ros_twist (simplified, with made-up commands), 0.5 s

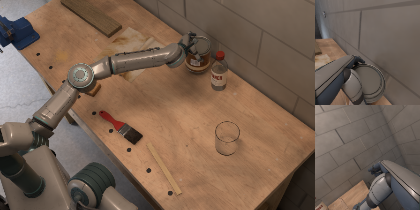R 479 -375 250, 59 75 -30, 80 -58 15, 93, tips 15 -10 122, 21 103 119, 4 105 123, -13 105 119, -28 101 98. L 826 303 128, 70 -13 -70, -20 -98 -2, 93, tips -6 10 115, 21 -115 112, 2 -103 121, -15 -103 118, -29 -112 91. Camera 265 -585 1253, 20 54 -82, 87 -48 -11

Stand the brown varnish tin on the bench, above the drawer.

right_twist: {linear: {x: 0.000, y: 0.000, z: 0.000}, angular: {x: 0.00, y: 0.00, z: 0.00}}
right_gripper: {position: 0.093}
right_thumb: {thumb_x: 0.000, thumb_y: 0.000, thumb_z: 0.000}
right_index: {index_x: 0.000, index_y: 0.000, index_z: 0.000}
right_middle: {middle_x: 0.000, middle_y: 0.000, middle_z: 0.000}
right_ring: {ring_x: 0.000, ring_y: 0.000, ring_z: 0.000}
right_little: {little_x: 0.000, little_y: 0.000, little_z: 0.000}
left_twist: {linear: {x: -0.077, y: -0.041, z: 0.033}, angular: {x: 0.00, y: 0.00, z: -0.10}}
left_gripper: {position: 0.089}
left_thumb: {thumb_x: 0.000, thumb_y: 0.000, thumb_z: 0.000}
left_index: {index_x: 0.000, index_y: 0.000, index_z: 0.000}
left_middle: {middle_x: 0.000, middle_y: 0.000, middle_z: 0.000}
left_ring: {ring_x: 0.000, ring_y: 0.000, ring_z: 0.000}
left_little: {little_x: 0.000, little_y: 0.000, little_z: 0.000}
